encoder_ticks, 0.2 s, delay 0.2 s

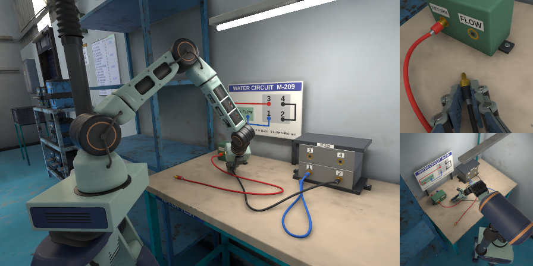R joints -48 51 -19 103 -88 -54 -141, 394 463 27, -15 70 -70, 98 21 0, 15. Torso joints 394. Camera 382 -559 426, -12 97 -22, 99 11 -6
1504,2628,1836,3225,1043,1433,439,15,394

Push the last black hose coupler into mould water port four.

1505,2530,1793,3249,968,1412,528,0,394
